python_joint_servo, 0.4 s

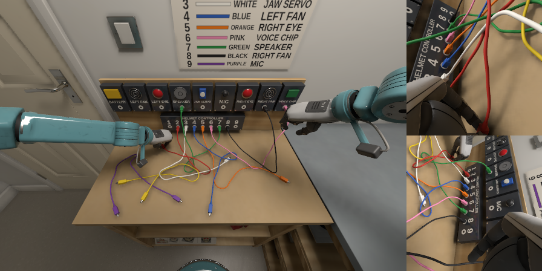R joints 100 75 -79 129 74 -60 -4, 491 -272 196, 34 -24 -91, 57 82 0, 11, tips 16 28 124, 15 66 125, 6 43 74. L joints 107 41 -124 105 37 -34 39, 577 176 17, 31 24 -92, -61 79 0, 0, tips 15 -37 124, 17 -57 126, 5 -37 71. Torso joints 237. Base. Head 0 46. Camera 178 0 492, 70 0 -72, 0 -100 0
right.servo_j([1.739, 1.312, -1.377, 2.256, 1.285, -1.050, -0.078])
right.gripper.move(0.011)
right.move_thumb(0.016, 0.028, 0.124)
right.move_index(0.015, 0.066, 0.125)
right.move_middle(0.006, 0.043, 0.074)
left.servo_j([1.864, 0.720, -2.165, 1.831, 0.653, -0.595, 0.675])
left.gripper.move(0.000)
left.move_thumb(0.015, -0.037, 0.124)
left.move_index(0.017, -0.057, 0.126)
left.move_middle(0.005, -0.037, 0.071)
torso.move(0.237)
base.move(0.000, 0.000, 0.000)
head.move(0.000, 0.801)

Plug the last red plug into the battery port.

right.servo_j([1.739, 1.313, -1.377, 2.257, 1.285, -1.050, -0.078])
right.move_index(0.015, 0.065, 0.125)
right.move_middle(0.006, 0.044, 0.074)
left.servo_j([1.937, 0.735, -2.173, 1.872, 0.733, -0.612, 0.635])
left.move_thumb(0.019, -0.064, 0.112)
left.move_index(0.021, -0.030, 0.112)
left.move_middle(0.005, -0.036, 0.072)
head.move(0.002, 0.801)
